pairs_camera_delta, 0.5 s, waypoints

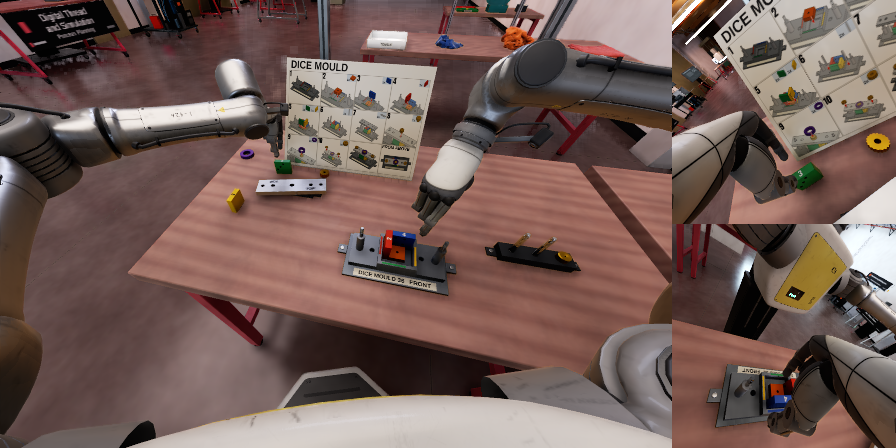R 197 -8 452, -1 64 77, -68 56 -48, 37, tips 13 14 134, 16 87 135, 7 47 80, -11 43 71. L -177 -230 685, 0 65 76, -5 76 -64, 13, tips 15 -30 134, 17 -72 135, 7 -47 81, -11 -44 71. Base. Camera 466, 0 -64 -77

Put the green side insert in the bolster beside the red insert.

R: position x=+85 y=-21 z=-14 rotation rx=-0.3 ry=+22.1 rz=+25.8 grip=+1 thumb thumb_x=+0 thumb_y=+0 thumb_z=+0 index index_x=+0 index_y=+0 index_z=+0 middle middle_x=+0 middle_y=+0 middle_z=-1 ring ring_x=+0 ring_y=+0 ring_z=+0 | L: position x=+2 y=+4 z=+6 rotation rx=+0.1 ry=+0.1 rz=+0.0 grip=-1 thumb thumb_x=+0 thumb_y=+0 thumb_z=+0 index index_x=+0 index_y=+0 index_z=+0 middle middle_x=+0 middle_y=+0 middle_z=+0 ring ring_x=+0 ring_y=+0 ring_z=-1 | base forward=+0 left=+0 turn_left=+0.0
